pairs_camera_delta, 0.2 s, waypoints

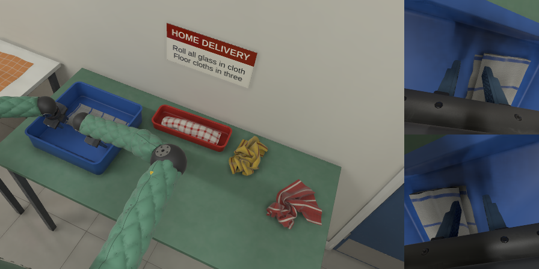R -444 32 1541, 19 38 90, -41 87 -28, 36. L -666 -59 1588, -5 28 96, 41 -87 28, 36. Camera 2140, 8 -62 -78

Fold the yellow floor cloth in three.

R: position x=+0 y=-16 z=-45 rotation rx=-4.7 ry=-4.4 rz=+2.2 grip=+3 | L: position x=-4 y=-18 z=-46 rotation rx=-6.8 ry=+0.2 rz=+0.3 grip=+3
